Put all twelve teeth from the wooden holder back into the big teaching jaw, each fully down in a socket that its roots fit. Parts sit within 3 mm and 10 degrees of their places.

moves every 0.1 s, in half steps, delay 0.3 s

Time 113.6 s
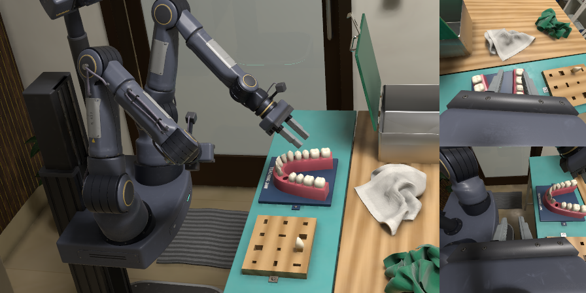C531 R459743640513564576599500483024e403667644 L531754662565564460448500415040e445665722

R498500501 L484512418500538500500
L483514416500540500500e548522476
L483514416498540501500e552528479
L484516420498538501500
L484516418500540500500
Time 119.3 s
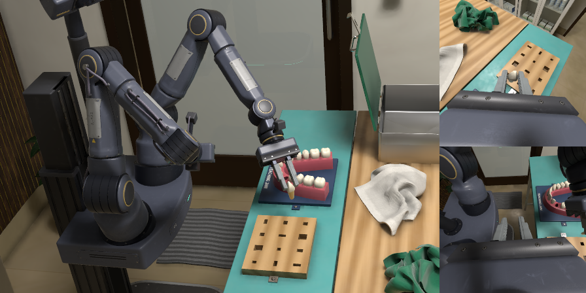C531 R459743641513564576599500484024e403667644 L517765628527564428406500465023e469677720

L499508587502464499500
L497514577499468498500
L498520559500478500500
L500524537500488500500
L500522515
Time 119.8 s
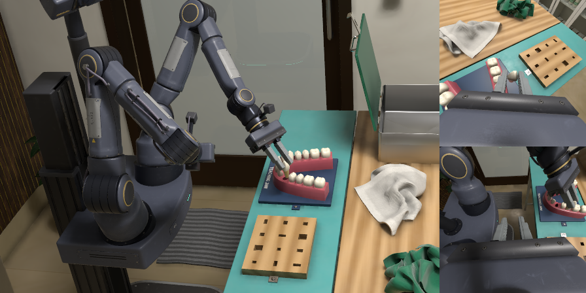C531 R459743641513564576599500484024e403667644 L517766654550565442424500435023e462679743

L498516505
hold
hold
hold
hold
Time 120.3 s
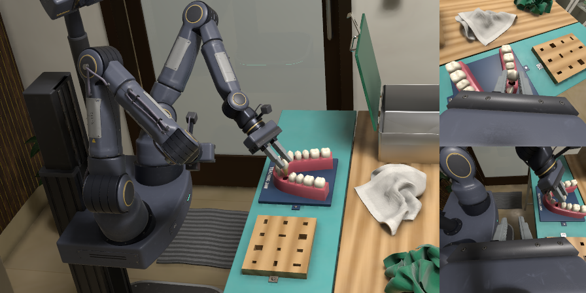C531 R459743641513564576599500483024e403667644 L517772663556564448432500427023e464684751

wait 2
L497504499497500503500
L496510500493500505500
L498516501
L498520501498500501500
L497524499
L497524499
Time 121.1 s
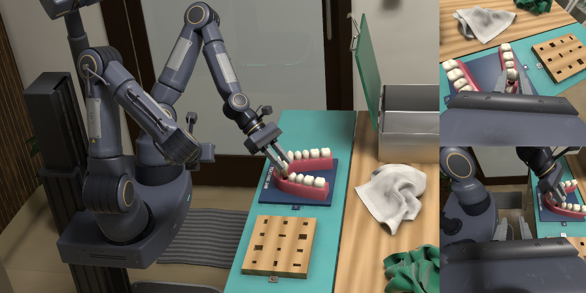C531 R459743641513564576599500483024e403667644 L517773663555564446432497427023e465686752

L497522499
L497520499
L497514499
L498508501500500500510
L498504501500500500508
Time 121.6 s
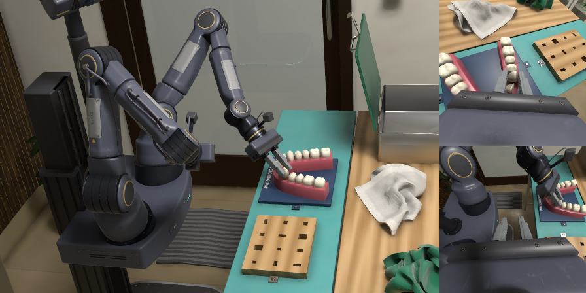C531 R459743641513564576599500483024e403667644 L517779663554564446432496427023e471694755

hold
hold
hold
hold
hold
